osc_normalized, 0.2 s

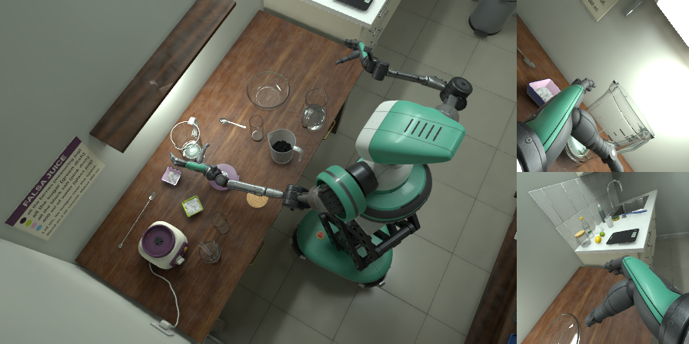R 559 -235 328, 71 50 -50, 57 -82 -1, 96, tips 15 -12 123, 21 106 124, 4 106 125, -13 107 122, -28 104 102. L 647 521 135, 95 -31 0, -31 -95 0, 96, tips 15 37 106, 21 -130 107, 4 -130 108, -13 -131 105, -30 -124 85. Base. Camera -216 647 1794, 33 -18 -93, -56 -83 -4

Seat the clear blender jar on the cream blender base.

[0.000, 0.000, 0.000, 0.000, 0.000, 0.000, -1.00, 0.000, 0.000, 0.000, 0.000, 0.000, 0.000, 0.000, 0.000, 0.000, 0.000, 0.000, 0.000, 0.000, 0.000, 0.000, 0.104, -0.037, 0.003, 0.000, 0.000, 0.000, -1.00, 0.000, 0.000, 0.000, 0.000, 0.000, 0.000, 0.000, 0.000, 0.000, 0.000, 0.000, 0.000, 0.000, 0.000, 0.000, 0.000, 0.000, 0.000]
